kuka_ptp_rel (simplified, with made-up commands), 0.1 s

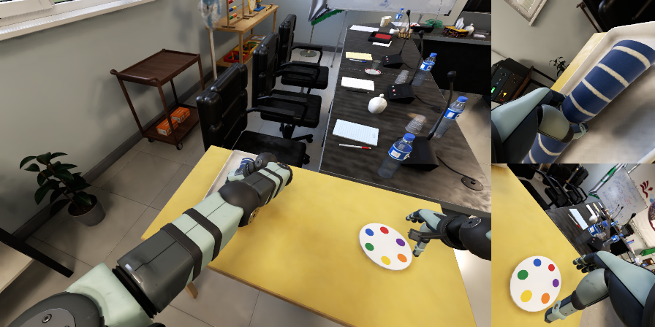R joints 136 45 29 114 36 14 -32, 528 -276 144, 0 0 -100, 100 0 0, 81, tips 13 -10 103, 18 89 104, 3 89 106, -11 90 102. L joints 84 -15 -4 27 64 -50 54, 602 249 17, 0 5 -100, 4 -100 -5, 20, tips 13 -22 104, 18 -54 105, 3 -55 105, -10 -57 102. Torso joints 707. Base. Camera 130 28 663, 65 26 -71, 37 -93 0

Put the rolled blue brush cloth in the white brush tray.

L: PTP_REL {A1 0.03, A2 0.11, A3 0.13, A4 0.07, A5 -0.01, A6 0.17, A7 -0.04}
L: GRIP(29.2)
L: SET_thumb({thumb_x -0.1, thumb_y 4.3, thumb_z -0.6})
L: SET_index({index_x 0.2, index_y -4.8, index_z 0.1})
L: SET_middle({middle_x 0.1, middle_y -4.0, middle_z 0.1})
L: SET_ring({ring_x 0.0, ring_y -3.4, ring_z 0.0})
